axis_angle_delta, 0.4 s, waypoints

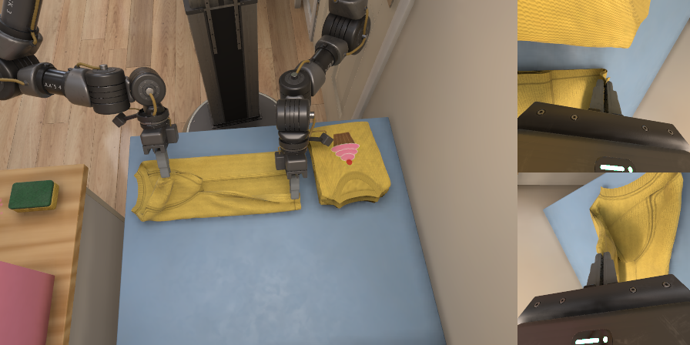R 411 -228 874, 61 -8 -79, -78 11 -62, 2. L 511 73 808, 60 -8 -79, 78 -11 61, 4. Camera 808 -75 1687, -39 7 -92, 22 98 -1

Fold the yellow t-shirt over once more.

right position: -3.1 0.1 -3.4; rotation: -0.19 -0.98 -0.05 3.2; gripper: 0.4
left position: -1.1 0.1 -0.8; rotation: -0.14 -0.99 0.01 3.8; gripper: 0.0
